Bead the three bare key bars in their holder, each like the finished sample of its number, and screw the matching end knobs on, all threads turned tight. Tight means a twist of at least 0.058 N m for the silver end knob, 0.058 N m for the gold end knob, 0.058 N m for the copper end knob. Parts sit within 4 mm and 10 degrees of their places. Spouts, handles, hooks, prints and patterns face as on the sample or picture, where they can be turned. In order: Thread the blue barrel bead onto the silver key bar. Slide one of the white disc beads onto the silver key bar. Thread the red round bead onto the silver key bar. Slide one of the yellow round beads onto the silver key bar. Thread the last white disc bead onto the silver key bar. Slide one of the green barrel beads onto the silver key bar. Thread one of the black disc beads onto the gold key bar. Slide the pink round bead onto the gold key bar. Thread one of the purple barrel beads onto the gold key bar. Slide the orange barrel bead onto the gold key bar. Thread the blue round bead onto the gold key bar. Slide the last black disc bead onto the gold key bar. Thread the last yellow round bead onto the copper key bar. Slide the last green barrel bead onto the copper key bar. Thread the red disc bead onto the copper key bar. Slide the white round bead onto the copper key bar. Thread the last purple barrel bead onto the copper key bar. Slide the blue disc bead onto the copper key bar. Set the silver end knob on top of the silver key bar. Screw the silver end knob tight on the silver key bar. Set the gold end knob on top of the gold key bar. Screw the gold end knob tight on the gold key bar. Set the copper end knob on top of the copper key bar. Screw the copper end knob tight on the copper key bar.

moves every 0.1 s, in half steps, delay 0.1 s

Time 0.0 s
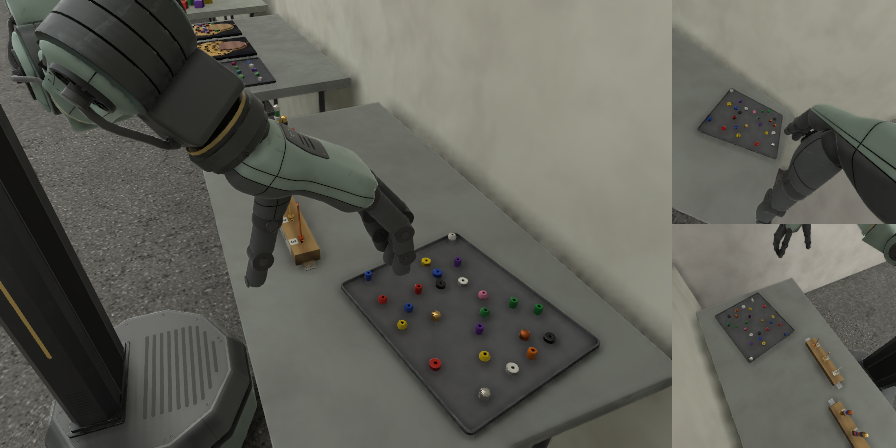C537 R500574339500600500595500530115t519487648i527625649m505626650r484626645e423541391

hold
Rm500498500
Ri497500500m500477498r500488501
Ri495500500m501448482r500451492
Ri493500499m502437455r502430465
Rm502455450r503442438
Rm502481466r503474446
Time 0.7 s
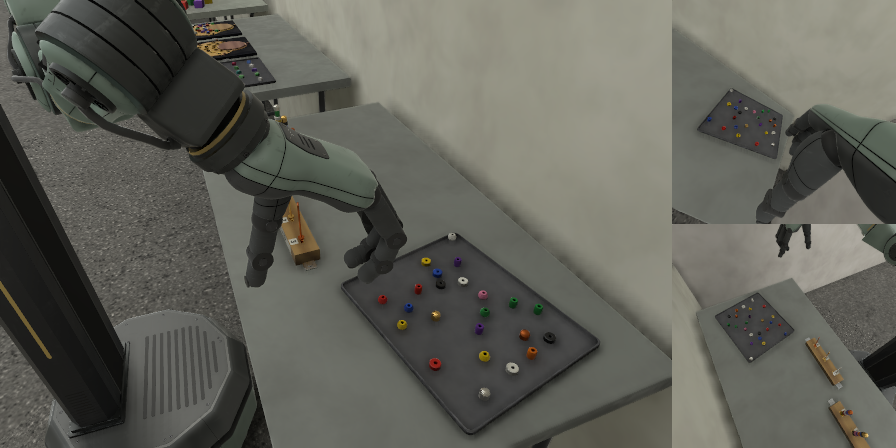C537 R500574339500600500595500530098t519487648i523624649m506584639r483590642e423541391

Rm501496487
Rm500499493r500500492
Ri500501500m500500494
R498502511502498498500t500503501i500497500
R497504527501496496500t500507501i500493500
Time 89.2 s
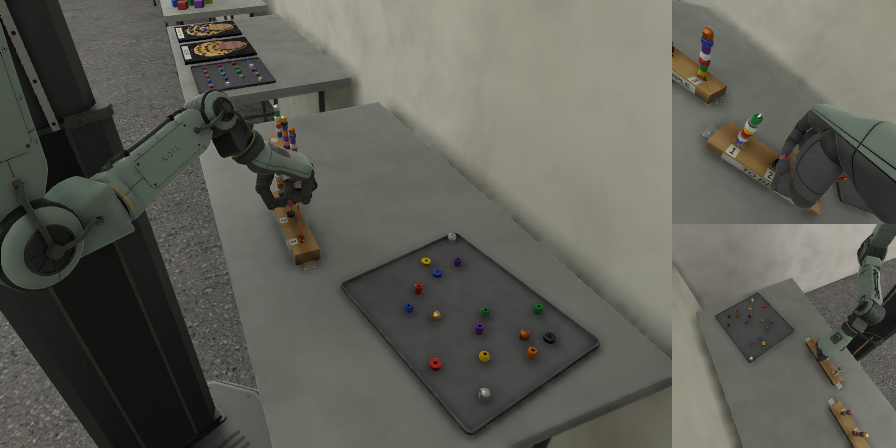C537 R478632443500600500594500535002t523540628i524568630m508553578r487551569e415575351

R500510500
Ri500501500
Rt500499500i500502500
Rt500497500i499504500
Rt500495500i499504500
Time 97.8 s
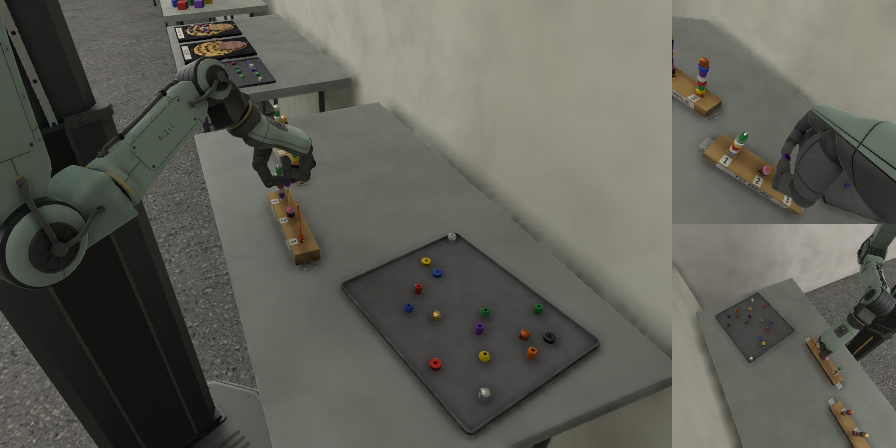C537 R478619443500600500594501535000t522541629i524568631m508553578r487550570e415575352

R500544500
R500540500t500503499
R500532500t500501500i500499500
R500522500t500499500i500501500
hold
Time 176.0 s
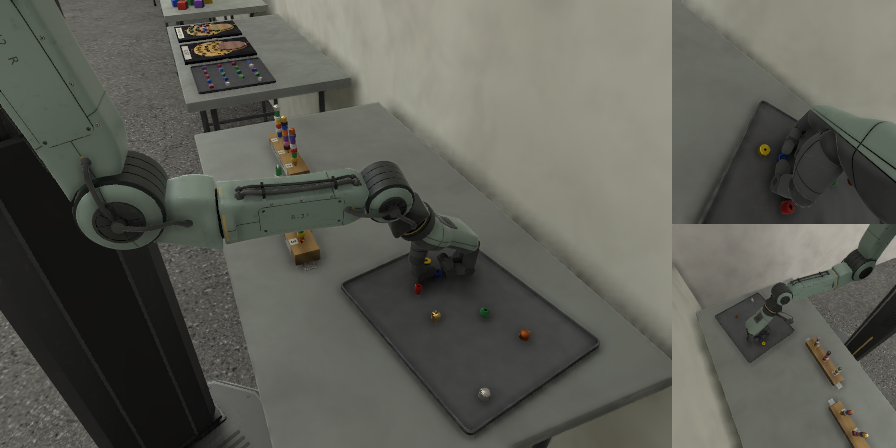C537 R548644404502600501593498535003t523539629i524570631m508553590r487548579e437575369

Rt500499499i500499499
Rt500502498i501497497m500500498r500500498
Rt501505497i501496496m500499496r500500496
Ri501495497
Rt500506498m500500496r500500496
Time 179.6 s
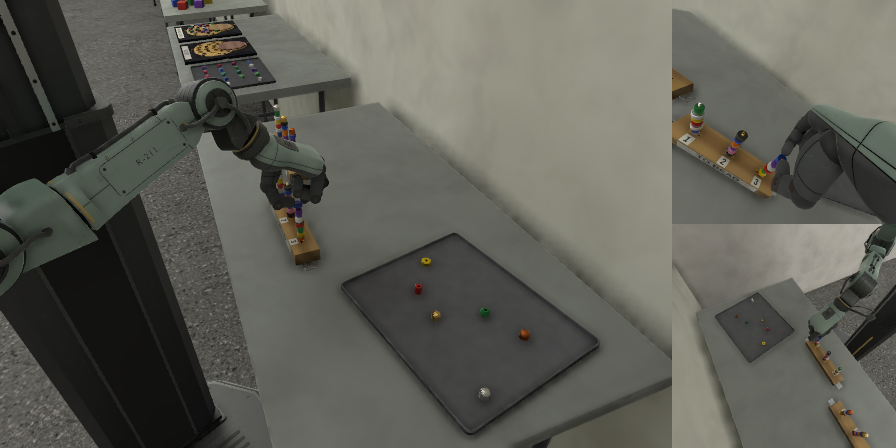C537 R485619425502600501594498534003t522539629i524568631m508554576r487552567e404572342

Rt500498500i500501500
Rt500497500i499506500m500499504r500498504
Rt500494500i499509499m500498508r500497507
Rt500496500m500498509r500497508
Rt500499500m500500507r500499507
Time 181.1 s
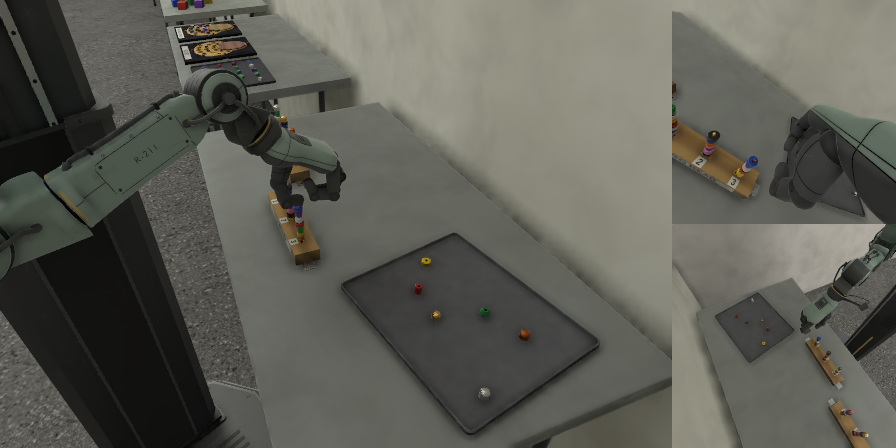C537 R492612416502600502594498534011t522535629i523578630m507552589r487548580e399572346

R552502437
R552506435
R555508433500500500500
R557510432
R560512428498500500500
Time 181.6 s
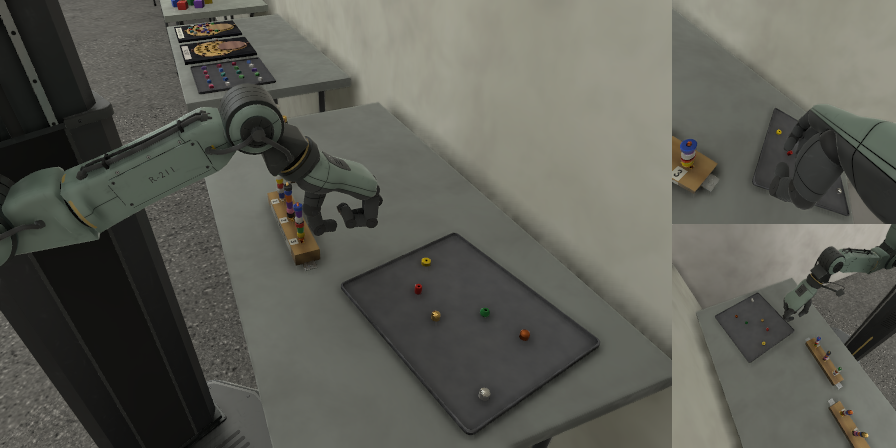C537 R507613398502600502594498535011t522535629i523578630m507552589r487548580e398573358

R562514423
R565518421498500500500
R565520421
R565520421498500502500
R565522421
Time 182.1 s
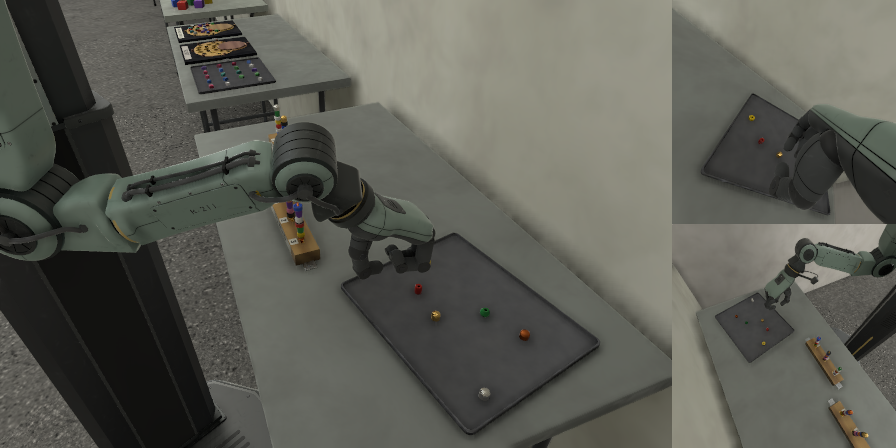C537 R524618377501600502594499535011t522535629i523578630m507552589r487548580e412576365

R562526423
R562530423i500499500
R562534424
R560538426
R553544433
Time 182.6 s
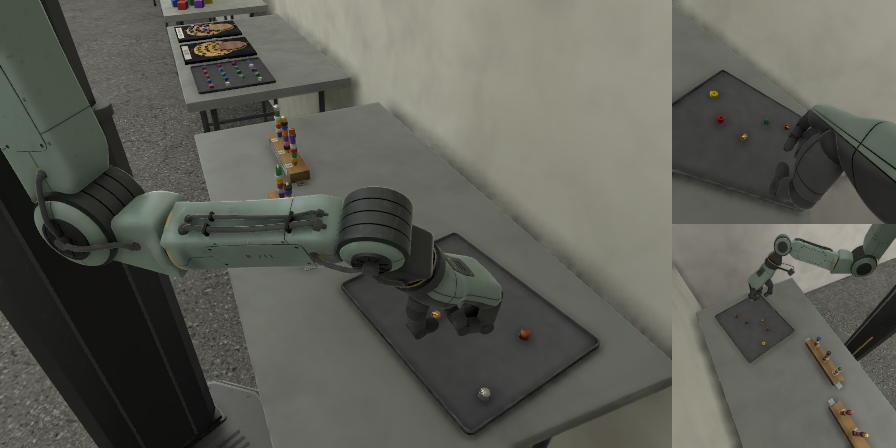C537 R542626355500600501593500536011t522535629i523578630m507552589r487548580e432576362

R545548446498500500500
R532544462
R517538480
R505526493
hold
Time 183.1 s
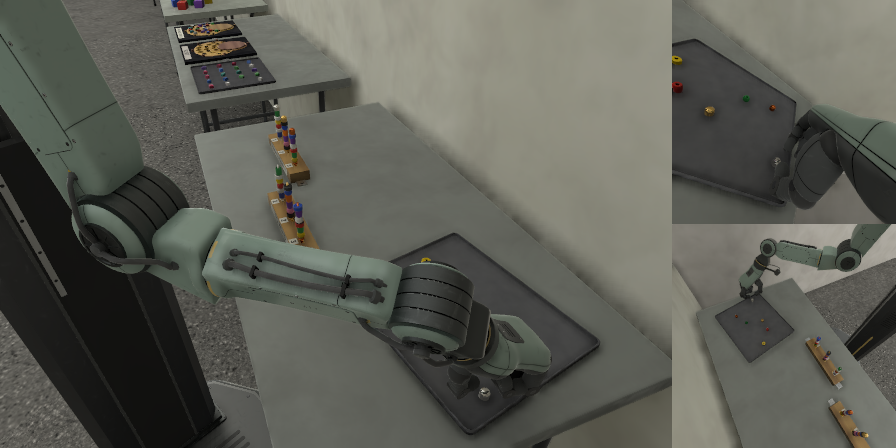C537 R552638342499600501593500536010t522535629i523577630m507552589r487548580e446573356

hold
hold
R502502500
R506510501
R510518503t500501500i500498500
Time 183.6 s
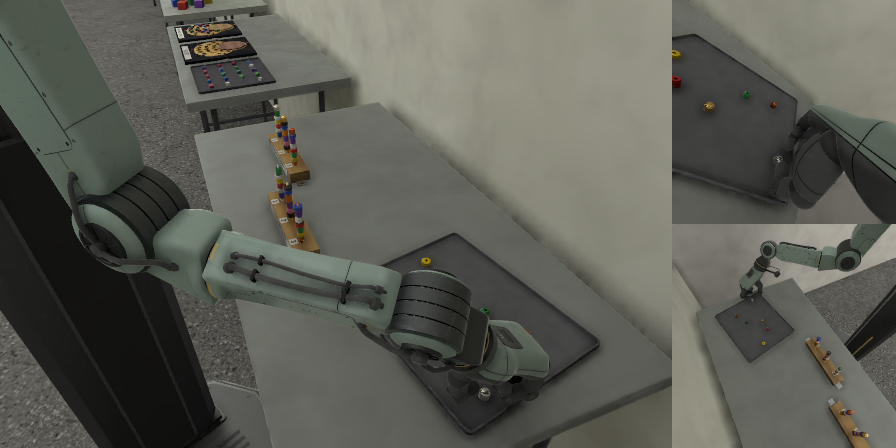C537 R552639342500600500593500536010t522535629i523577630m507552589r487548580e446573356

R508522503t500504500i501495500
R504522501
R500518500t500504500i501495500
R500512500i500495500
Ri500495500
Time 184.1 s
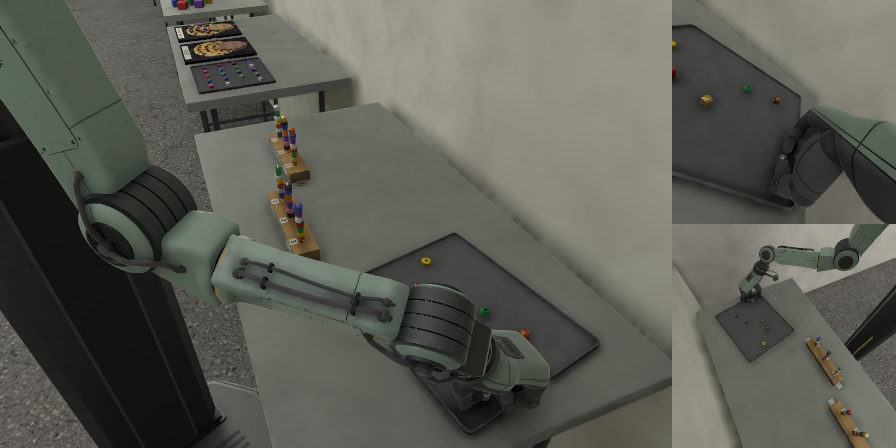C537 R554645342500600500593500536004t522539629i524572631m507552589r487548580e448572355

Rt500497500i499500500
Rt500500499i500499499m500500499r500500498
Rt500502498i500498498m501500496r500500496
Rt500504498i501496498
Rt500503499m500500496r500500496
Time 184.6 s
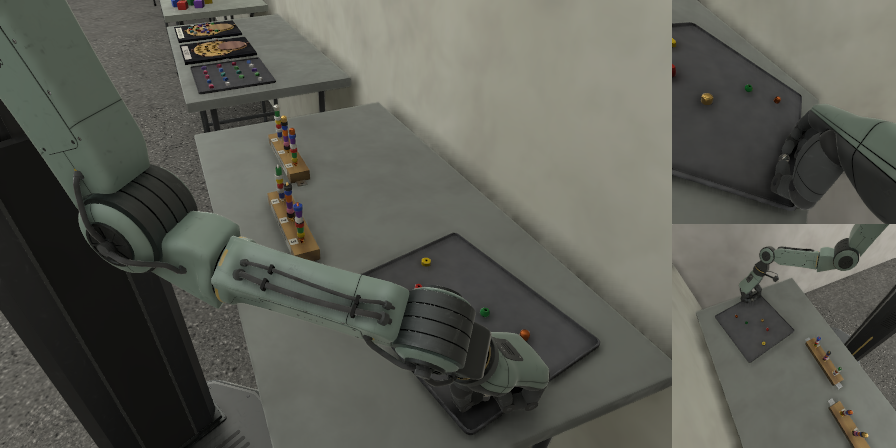C537 R554645342500600500593500536003t522539628i524570630m508552588r487548578e448572355

Rm500500496r500500497
Rm500500496r500500497
Ri500497499m500500496r500501497
R500498500m500500497r500501497
R500494500
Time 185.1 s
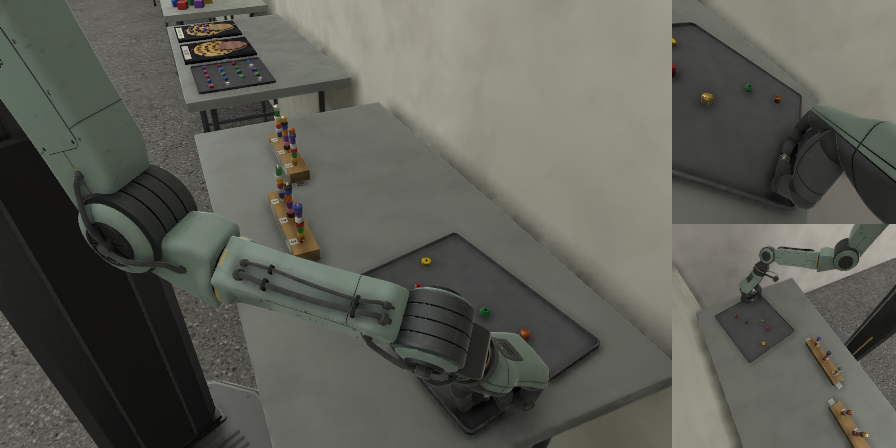C537 R554645342500600500593500536002t522539628i525569630m508552581r487549572e448572355

R500482500t501504499m500501498r500501498
R497466504
R487448518500496500500
R474438537500492500500
R461440557500486502500
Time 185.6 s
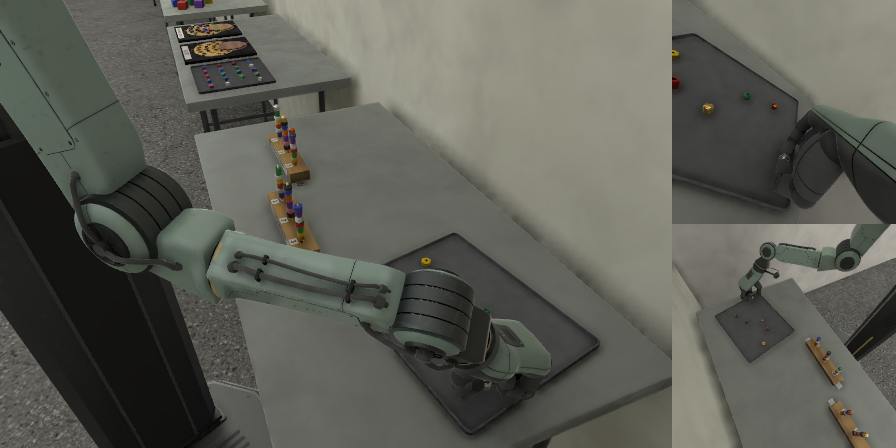C537 R553640343500600500593500536002t522540628i524569630m508553578r487550569e445573357

R451448571500482502500
R445456581500480500500
R441464582502480500500
R441468584502480502500
R440472586502480502500
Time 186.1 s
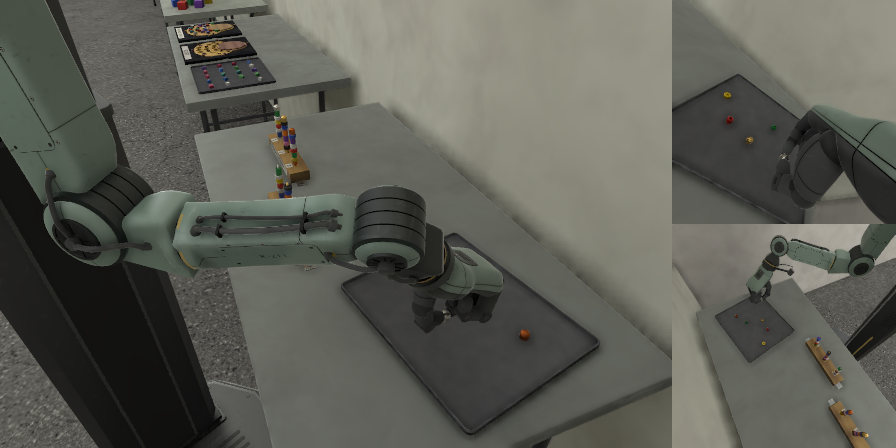C537 R540624363501600499586500551002t523540628i524569630m508553578r487550569e432576363

R440476588502478502500
R440478588502478502500
R440480588502478500500
R440480588502478500500
R438482588502478502500
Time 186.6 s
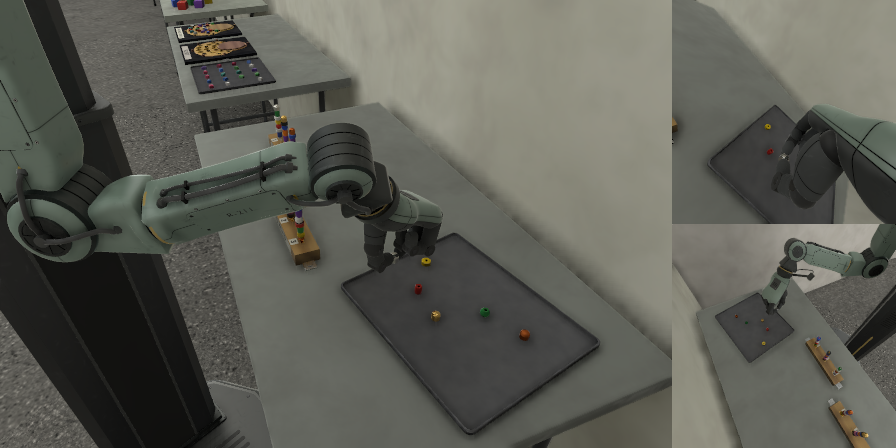C537 R523617387500600499575500567002t523540628i524569630m508553578r487550569e419576365

R438486588502478502500
R440488588502480500500
R440488588502480500500
R438488588502478502500
R438490590504478503500
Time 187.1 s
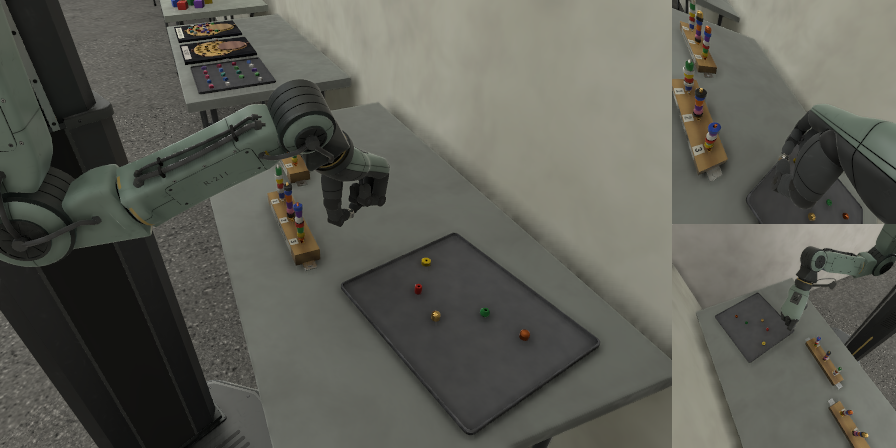C537 R507613411501600499560501580002t523540628i524569630m508553578r487550569e412576362

R438492590504478501500
R438494590502478500500
R438496590502478502500
R440498590502478502500
R440502590502478500500
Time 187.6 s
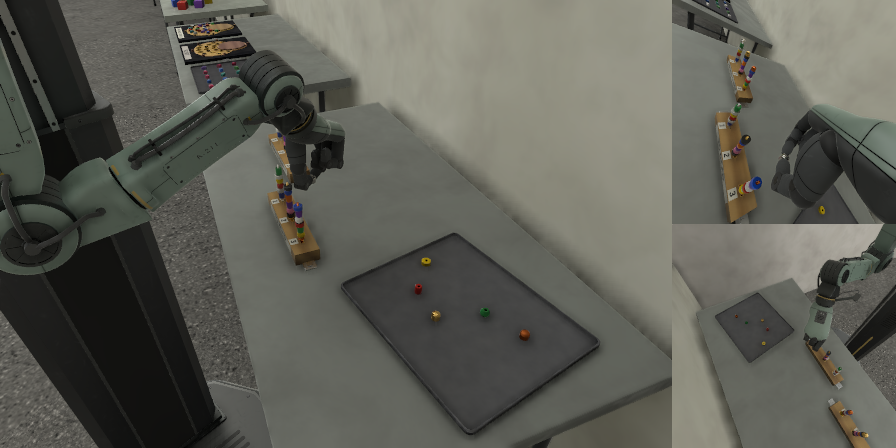C537 R490610435500600499543501590002t523540628i524569630m508553578r487550569e413576359

R440506590502478500500
R443510582504480503500
R451514569504484503500
R466518549502488500500
R481520530502492500500
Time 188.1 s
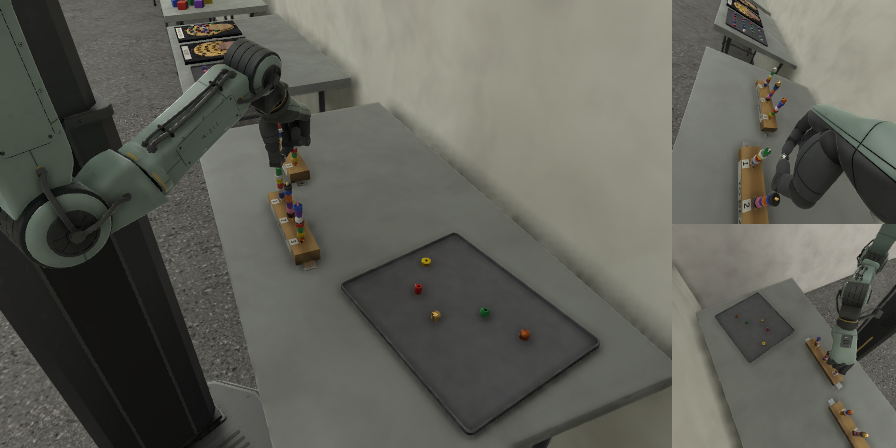C537 R474612457500600499526501597002t523540628i524569630m508553578r487550569e419576362

R490516513
hold
hold
R500500500
hold
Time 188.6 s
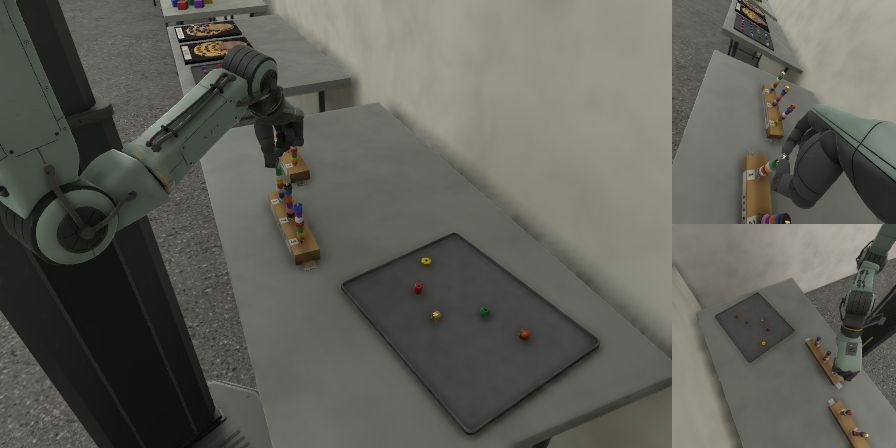C537 R472615461500600500522500597002t523540628i524569630m508553578r487550569e420576363

R500506502
R500510502
R500512500
R500510500
R500508500
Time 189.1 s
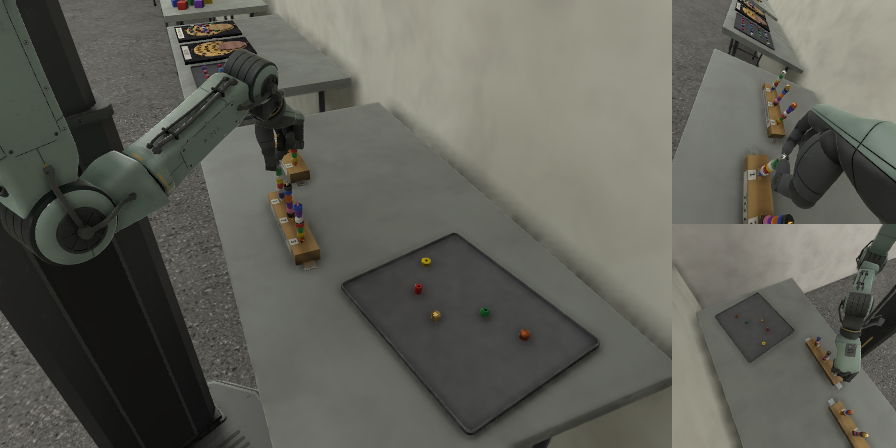C537 R472617461500600500522500597002t523540628i524569630m508553578r487550569e420576363

hold
R500504500
hold
hold
R500500500500522500500t501505498i501495498m500501499r500501499
R500500500500546500500t501506498
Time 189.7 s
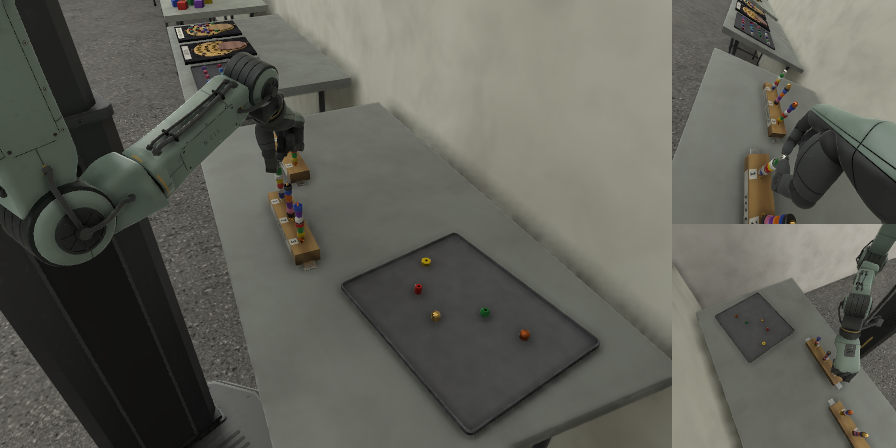C537 R472618461500600500522500597002t523539628i525568630m508553578r487550569e420576362

R500500500500554500500m500501498r500501499
R500502500500556500500i501495498r500501499
R500502500500556500500
R498502500500556500500
R498502500498556500500
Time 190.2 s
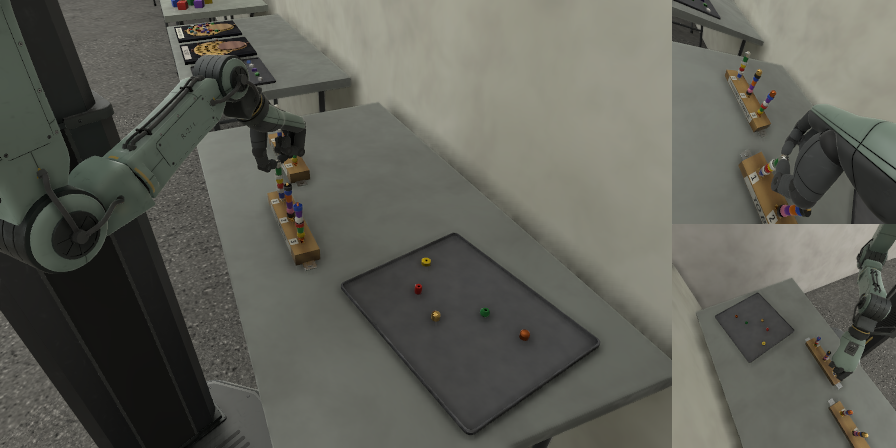C537 R472618461499600500561500579002t522540628i525568630m508554576r487552568e418576359

R498502500498558500500
R498502500498562500500
R498502500498566500500
R498502500498562500500t501504498i501496498
R498502500498536500500t500501500i500499500
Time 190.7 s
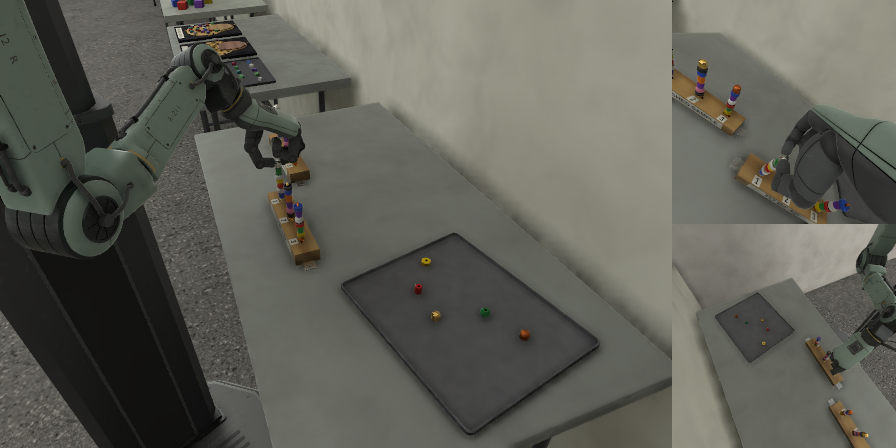C537 R471618460500600501596500528002t522540628i525568630m508554576r487552568e422576365

R500502500498512500500t500499500i500501500
R500500500
Rt501499500i500501500
Rt501499500i500501500
Rt500497500i499503500
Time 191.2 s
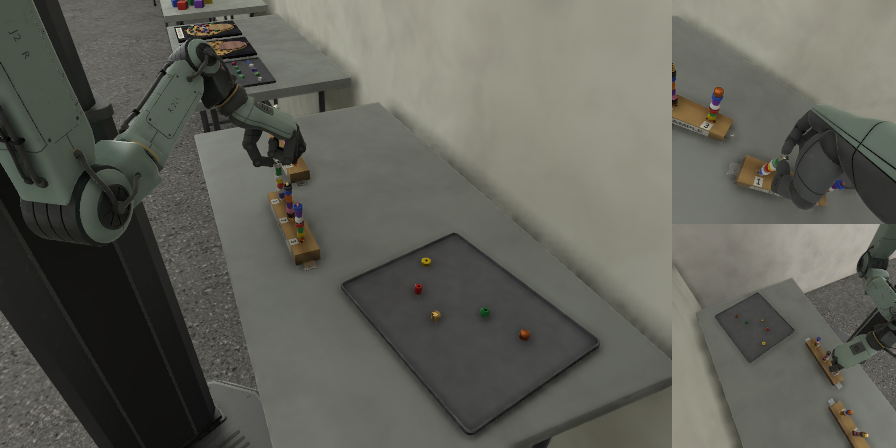C537 R471618460500600500599500512005t522538629i525570630m508554576r487552568e423576370

hold
R500500500t500499500i500503500m500499503r500499502
Rt500502500i500502500m500498508r500498506
R500500502m500498509r500499506
R496500512t500502500m500499508r500499507
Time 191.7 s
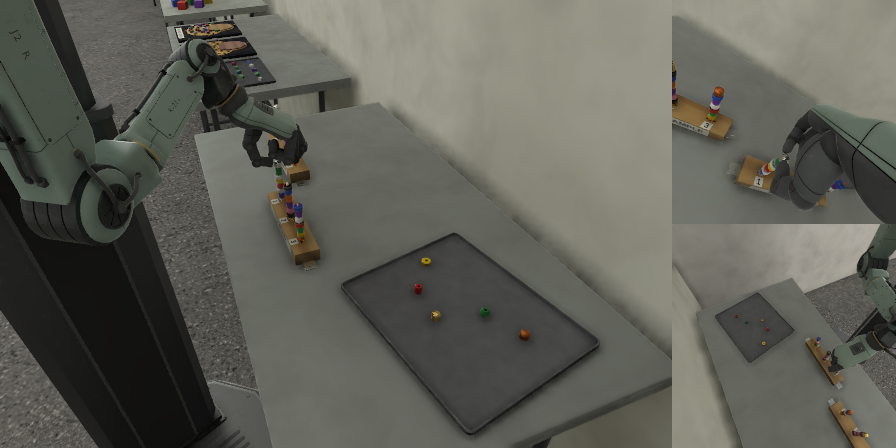C537 R471618460500600500599500512007t522537629i524574630m508552582r487550572e423576370

R493500517m500500505r500499506
R492500511m500501504r500498505
R495500503
hold
hold
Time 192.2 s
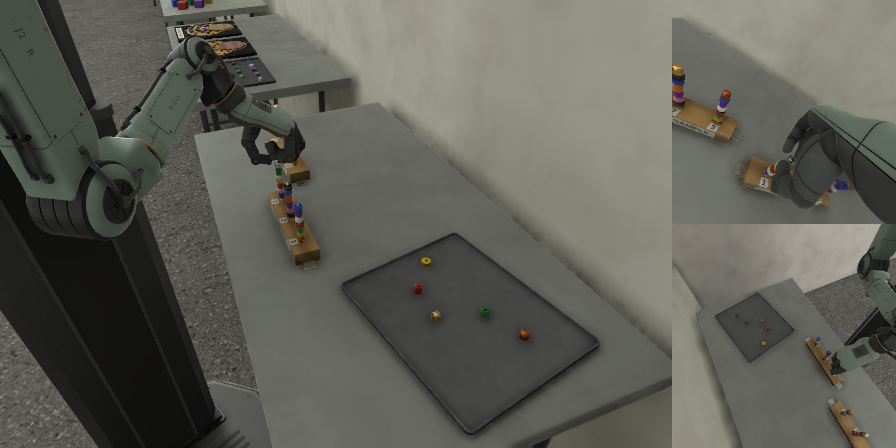C537 R470618463500600500599500512006t522538629i524574631m508553589r487548579e423576372

R498500498500468500500
R498500498500438500500
R493500493502442500500
R484498487502468500500
R484500485502486500500
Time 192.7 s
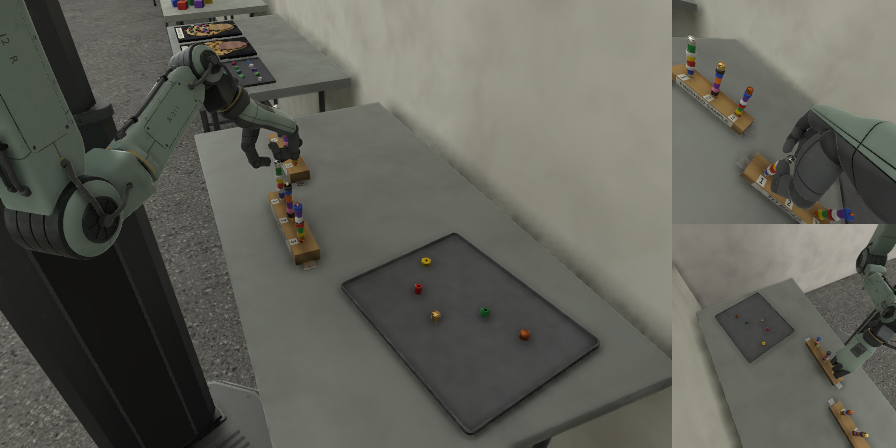C537 R469618462500600500589500546006t522538629i524574631m508553589r487548579e421576364

R500500490500494500500
R512502486500496500500i500498499
R515502480500496500500
R510502473500496500500i500497499
R502502472500496500500i500496499
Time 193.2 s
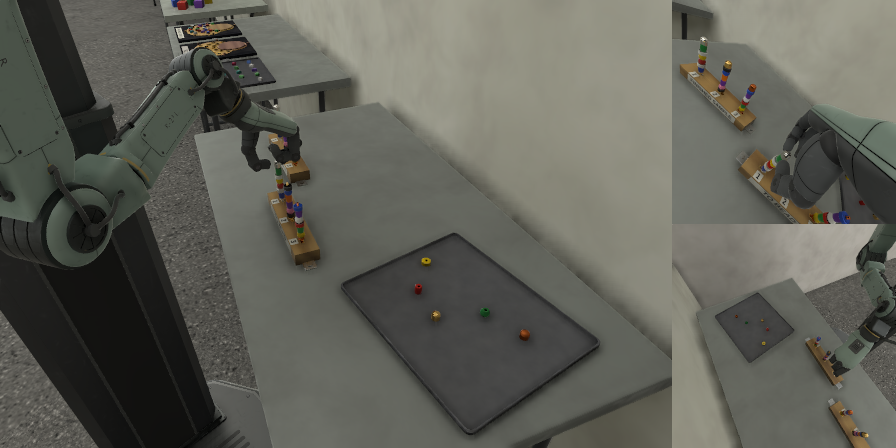C537 R470618459500600500586500552007t522538629i524577631m508553589r487548579e420576359

R508502485500496500500
R528502512500496500500
R532502527500496500500i500497499
R511500522500494500500i500501500
R490500513500494500500
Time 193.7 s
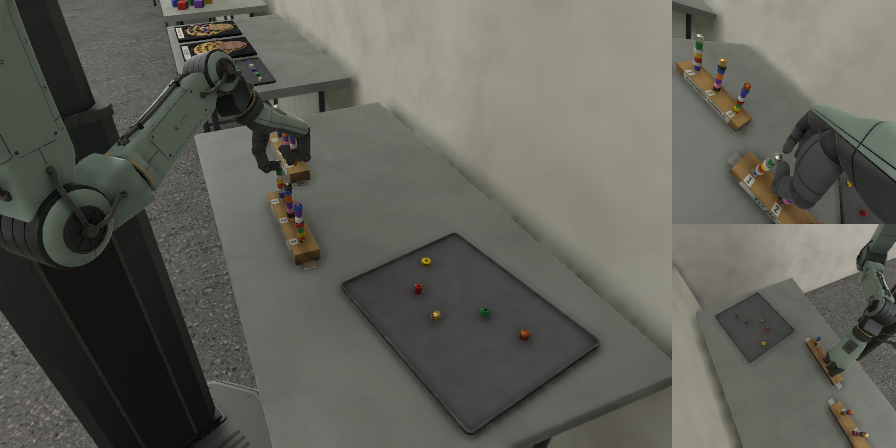C537 R475618459500600500583500555008t521536629i524573630m508553589r487548579e420576360

R483500516500496500500t502503499
R488500523500496500500t503503499
R494500525500496500500
R492500515500496500500t503505499
R476500488500496500500
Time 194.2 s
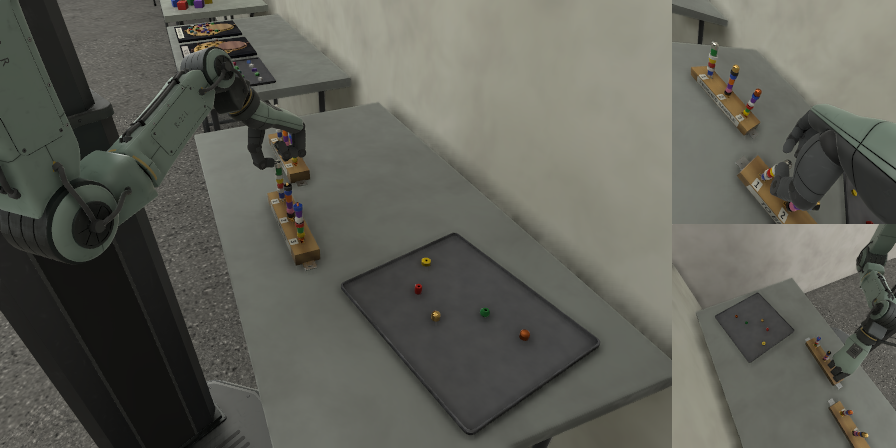C537 R471618464500600500581500559008t522536629i524574630m508553589r487548579e421576362

R470500471500494500500t501504499
R489500476500494500500t499500500
R510500485500496500500t499498500
R519502483500496500500
R518502476500496500500i500497499
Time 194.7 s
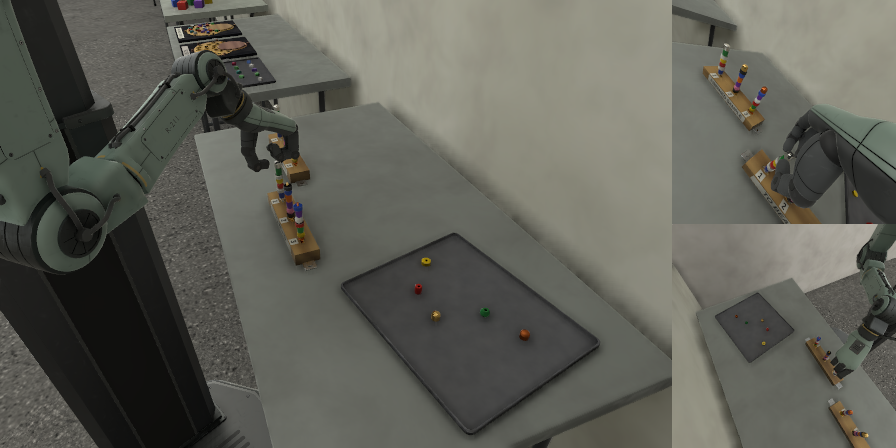C537 R468618460500600500578500563006t523540628i524577631m508553589r487548579e419576358

R508500473500496500500i500496499
R510500485500496500500i500495498
R524502516500496500500
R527502532500494500500i500496499
R509500524i500500501
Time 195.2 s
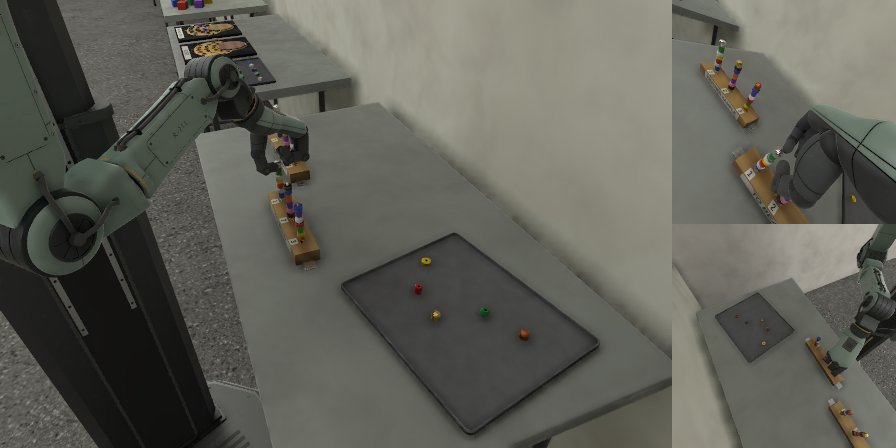C537 R474618459500600501574500567005t522538628i524573630m508553589r487548579e418576357

R490500511500496500500i499502501
R484500514500494500500i500502500
R485500520t503503499i500501500
R490500525500496500500t503504499
R493500519500496500500
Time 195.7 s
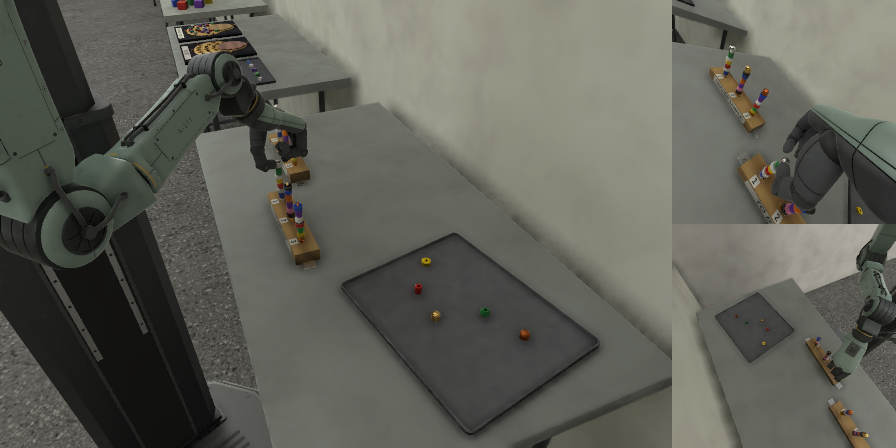C537 R472618462499600500571500570008t521536629i524574630m508553589r487548579e420576360

R488500500t502505499
R486500486t501504499
R490500486t500501500
Rt499499500
Rt499498500
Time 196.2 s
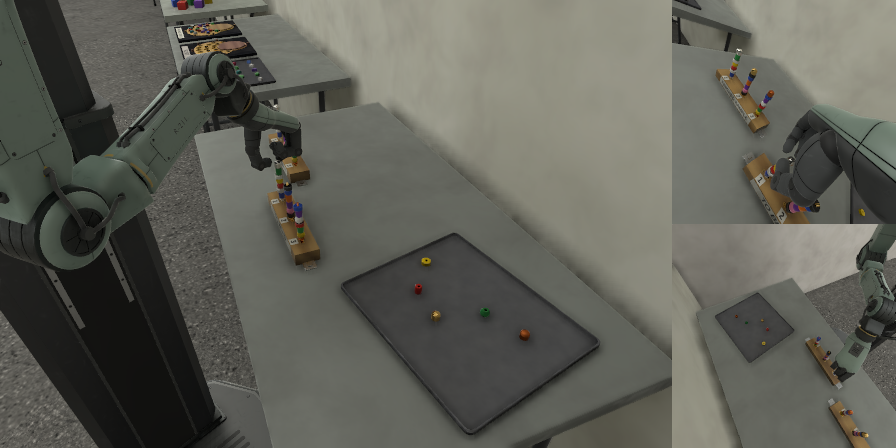C537 R469618462499600500570500571004t524541628i524574630m508553589r487548579e419576359

Rt499498500
R502500500
hold
hold
hold
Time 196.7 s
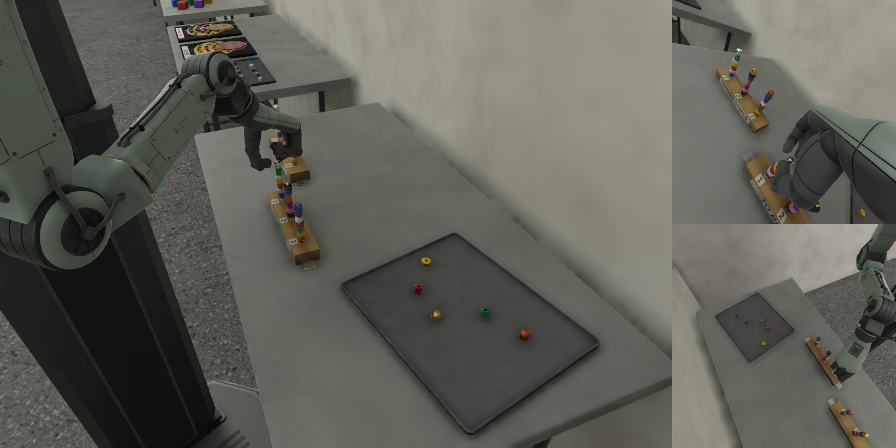C537 R469618462499600500570500571006t523538628i524574630m508553589r487548579e419576359

R502500500
hold
hold
R490500488500498498500
R483500479500496498500
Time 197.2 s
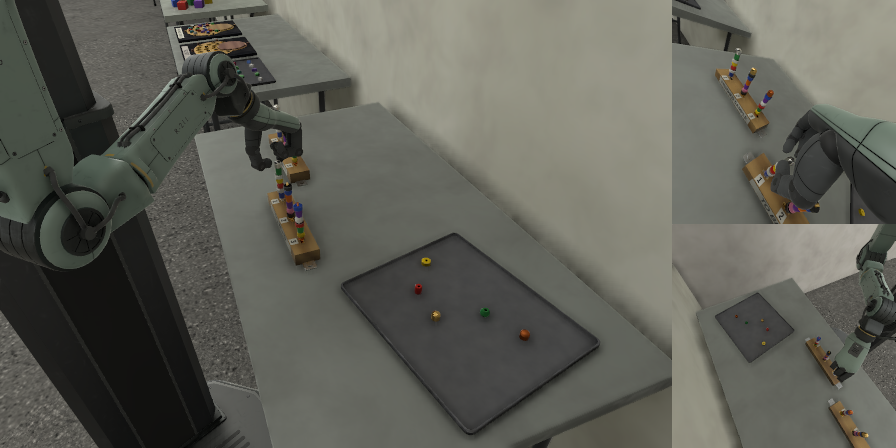C537 R469618462500600500570500571006t522538628i524574630m508553589r487548579e419576359

R496500485500496500500
R511500492500494500500
R520502489
R523500481500496500500
R518500472500496500500
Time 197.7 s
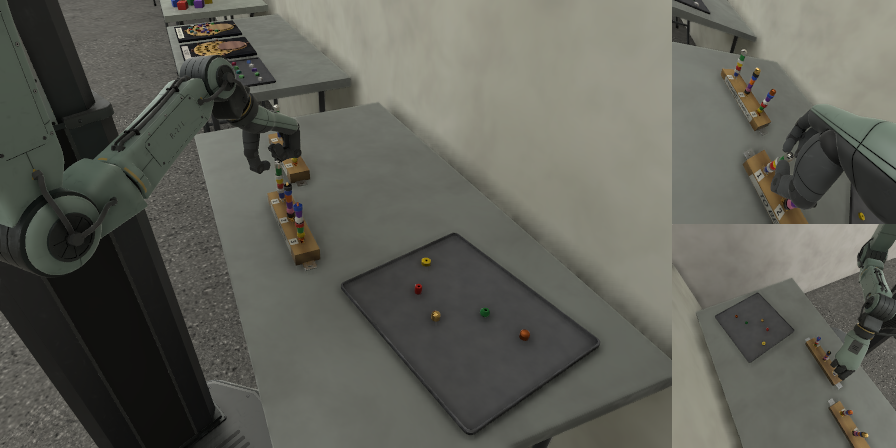C537 R469618460501600500567499575007t522538628i524576631m508553589r487548579e418576356

R512502477500496500500
R517502507500496500500i500496498
R525502534500494500500
R513500532498494500500
R494500513498496500500i500500501
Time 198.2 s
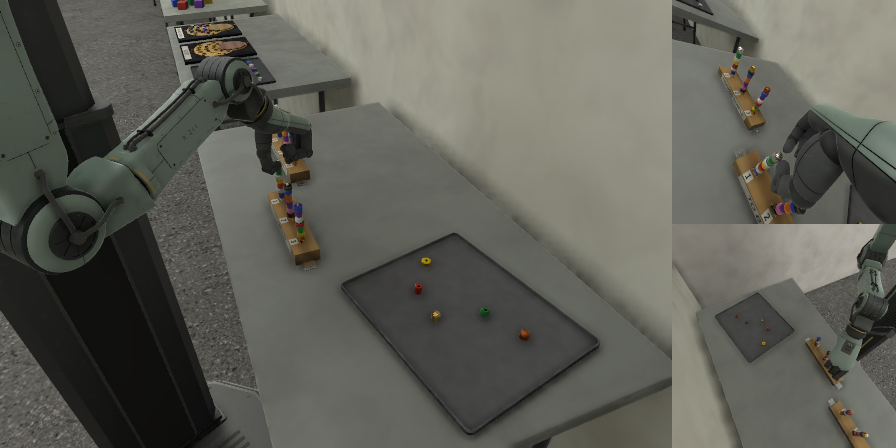C537 R474618460500600501563499577006t522538628i524574630m508553589r487548579e418576359

R482500509502496500500t502503500
R480500513502496500500t503504500
R485500520500496500500
R489500521500494500500t504505499
R483500493500494500500t503506498
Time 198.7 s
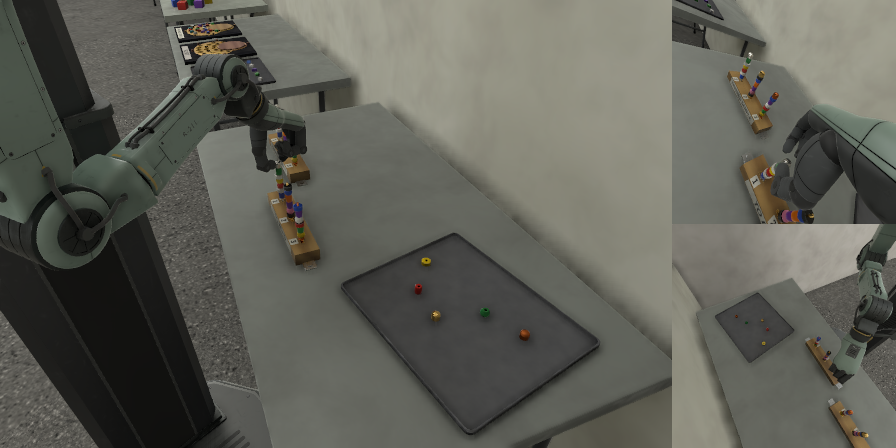C537 R471618463500600500559500581009t522535630i524574631m508553589r487548579e419576360

R477500466500496500500
R489500468500496500500t499501499
R508500485500494500500t499498500
R522502491500496500500t499498501i500499499
R526500488500496500500t499498501
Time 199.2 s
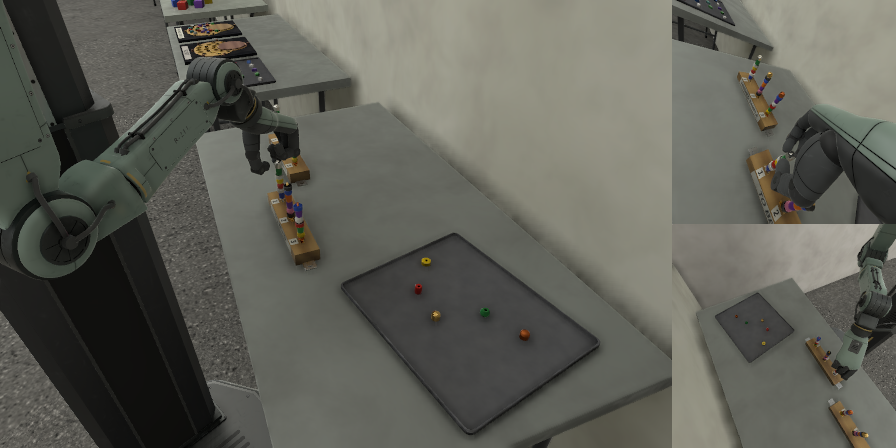C537 R468618460500600500555500584005t523540628i524575631m508553589r487548579e417576356

R524500477500496500500
R515500478500496500500i500497499
R515502508500496500500i500496498
R518502539500496500500
R507500533498494500500i500499500
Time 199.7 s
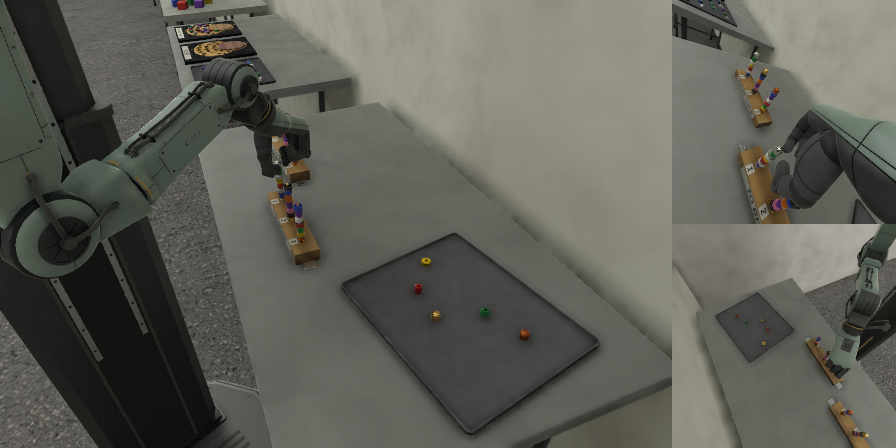C537 R474618459500600501551499586006t522538629i524573630m508553589r487548579e417576357

R492500513i500501501
R481500505502496500500t502503499
R476500509502494500500t503504499
R481500517t504504499
R487500518500496500500t504505498
